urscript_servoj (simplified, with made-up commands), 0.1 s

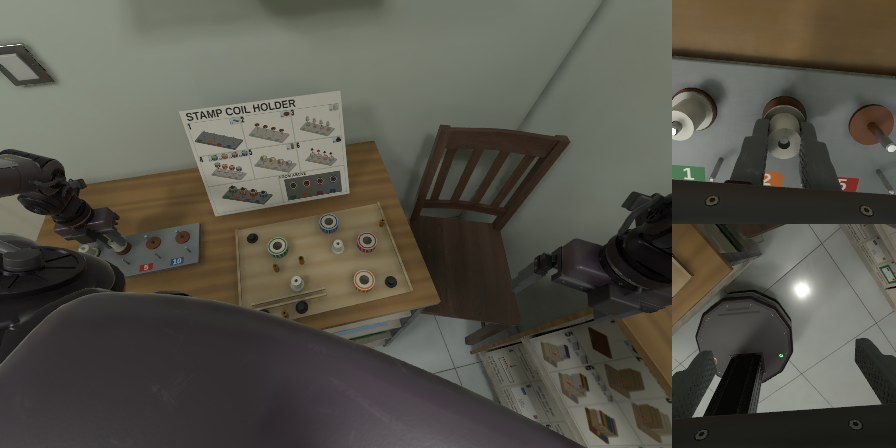R joints -35 129 36 131 -65 19 158, 372 -241 293, 0 0 -100, 0 -100 0, 110. L joints 47 90 -97 60 -43 23 -75, 228 714 53, 0 0 -100, 58 -82 0, 22. Torso joints 850. Base. Head 22 58. Camera 118 28 726, 49 20 -85, 38 -93 0
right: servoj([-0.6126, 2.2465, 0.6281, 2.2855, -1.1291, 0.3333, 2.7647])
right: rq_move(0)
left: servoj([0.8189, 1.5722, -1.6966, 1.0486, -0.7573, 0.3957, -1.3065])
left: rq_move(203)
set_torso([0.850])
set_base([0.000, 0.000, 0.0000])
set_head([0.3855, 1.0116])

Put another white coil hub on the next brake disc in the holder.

left: servoj([0.8097, 1.5543, -1.7020, 1.0276, -0.7468, 0.4042, -1.3033])
left: rq_move(255)
set_base([0.000, 0.000, -0.0002])
